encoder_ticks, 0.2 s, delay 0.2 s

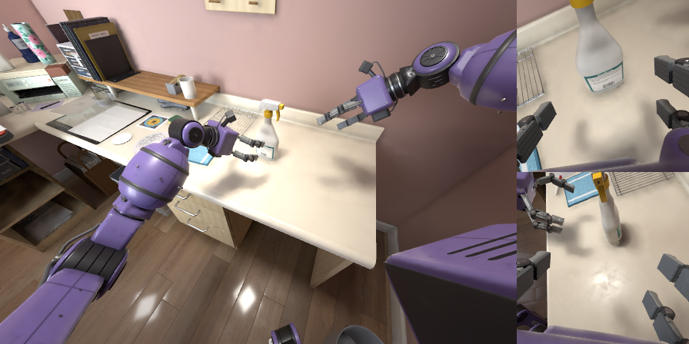R joints -42 101 59 100 138 -45 154, 560 -404 258, 49 51 -71, 38 -86 -35, 128. L joints 73 24 -30 89 57 -60 163, 682 -169 148, 34 -74 -58, -91 -41 0, 128. Torso joints 398. Camera 186 -28 560, 62 -23 -75, -35 -94 0
1576,3193,2723,3180,3619,1538,3800,128,2883,2325,1704,3057,2697,1367,3908,128,398

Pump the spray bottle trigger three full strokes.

done
